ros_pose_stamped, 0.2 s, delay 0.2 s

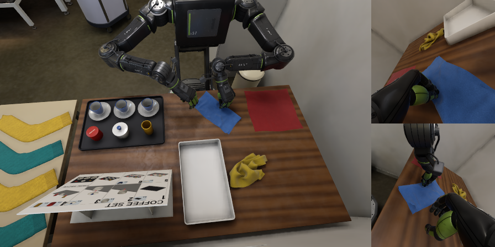R 440 -107 86, 1 4 -100, 37 93 4, 30, tips 15 24 124, 21 69 125, 4 69 125, -13 70 122, -28 71 109. L 439 78 17, 4 -1 -100, -90 -44 -4, 0, tips 15 -46 125, 22 -52 126, 5 -47 125, -13 -46 122, -28 -49 109. Base. Camera 919 -169 802, -44 5 -90, 9 100 1
right_pose: {position: {x: 0.4402, y: -0.1071, z: 0.0861}, orientation: {x: 0.189, y: 0.982, z: 0.020, w: 0.001}}
right_gripper: {position: 0.0299}
right_thumb: {thumb_x: 0.0151, thumb_y: 0.0242, thumb_z: 0.1243}
right_index: {index_x: 0.0211, index_y: 0.0692, index_z: 0.1253}
right_middle: {middle_x: 0.0037, middle_y: 0.0691, middle_z: 0.1253}
right_ring: {ring_x: -0.0125, ring_y: 0.0698, ring_z: 0.1218}
right_little: {little_x: -0.0275, little_y: 0.0714, little_z: 0.1091}
left_pose: {position: {x: 0.4391, y: 0.0780, z: 0.0173}, orientation: {x: -0.848, y: 0.530, z: -0.021, w: 0.008}}
left_gripper: {position: 0.0000}
left_thumb: {thumb_x: 0.0150, thumb_y: -0.0464, thumb_z: 0.1247}
left_index: {index_x: 0.0222, index_y: -0.0523, index_z: 0.1262}
left_middle: {middle_x: 0.0049, middle_y: -0.0475, middle_z: 0.1250}
left_ring: {ring_x: -0.0128, ring_y: -0.0465, ring_z: 0.1219}
left_little: {little_x: -0.0276, little_y: -0.0489, little_z: 0.1092}
base: {forward: 0.0000, left: 0.0000, turn_left: 0.000}

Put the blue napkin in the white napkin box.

right_pose: {position: {x: 0.4400, y: -0.1070, z: 0.0862}, orientation: {x: 0.189, y: 0.982, z: 0.019, w: 0.002}}
right_gripper: {position: 0.0301}
right_thumb: {thumb_x: 0.0149, thumb_y: 0.0242, thumb_z: 0.1242}
right_index: {index_x: 0.0211, index_y: 0.0690, index_z: 0.1252}
right_ring: {ring_x: -0.0125, ring_y: 0.0689, ring_z: 0.1217}
right_little: {little_x: -0.0275, little_y: 0.0715, little_z: 0.1091}
left_pose: {position: {x: 0.4403, y: 0.0773, z: 0.0261}, orientation: {x: -0.848, y: 0.530, z: -0.021, w: 0.010}}
left_gripper: {position: 0.0003}
left_thumb: {thumb_x: 0.0155, thumb_y: -0.0426, thumb_z: 0.1236}
left_index: {index_x: 0.0213, index_y: -0.0532, index_z: 0.1249}
left_middle: {middle_x: 0.0044, middle_y: -0.0547, middle_z: 0.1261}
left_ring: {ring_x: -0.0127, ring_y: -0.0538, ring_z: 0.1219}
left_little: {little_x: -0.0285, little_y: -0.0566, little_z: 0.1092}
base: {forward: -0.0001, left: 0.0002, turn_left: 0.000}
